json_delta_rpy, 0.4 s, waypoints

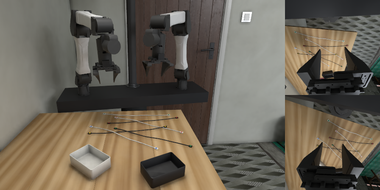R 293 -159 997, -3 3 -100, -7 100 3, 61. L 254 75 1007, 3 -5 -100, -6 100 -5, 75. Camera 1192 -144 1249, -93 16 -34, 17 99 0

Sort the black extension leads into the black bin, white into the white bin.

{"right": {"position": {"x": -7.7, "y": 19.3, "z": -48.3}, "rotation": {"roll": -0.1, "pitch": -1.0, "yaw": 23.4}, "grip": 0.47}, "left": {"position": {"x": 31.0, "y": 54.8, "z": -0.6}, "rotation": {"roll": -2.0, "pitch": -3.9, "yaw": 3.0}}}
